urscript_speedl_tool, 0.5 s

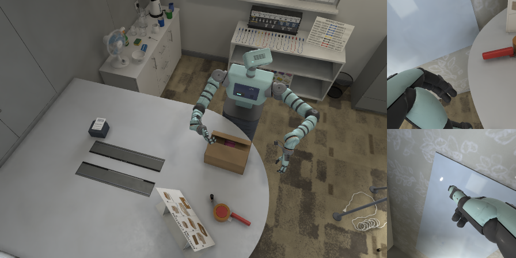R 118 1254 834, 88 -42 -22, -26 -4 -97, 0, tips 54 81 67, 19 67 89, 4 72 94. L 508 1474 729, -31 95 0, -7 -2 100, 43, tips 13 -12 104, 18 -67 105, 4 -67 105. Base. Camera 2758, -1 82 57, 100 2 0

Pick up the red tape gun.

speedl(in_tool([0.004, -0.002, -0.009, 0.00, 0.01, 0.00]), a=5) # right
rq_move(255) # right
set_thumb([0.000, 0.000, 0.000]) # right
set_index([0.000, 0.000, 0.000]) # right
set_middle([0.000, 0.000, 0.000]) # right
speedl(in_tool([0.008, 0.005, 0.000, 0.00, 0.00, 0.00]), a=5) # left
rq_move(119) # left
set_thumb([0.000, 0.000, 0.000]) # left
set_index([0.000, 0.000, 0.000]) # left
set_middle([0.000, 0.000, 0.000]) # left
set_base([0.010, 0.045, -0.077])
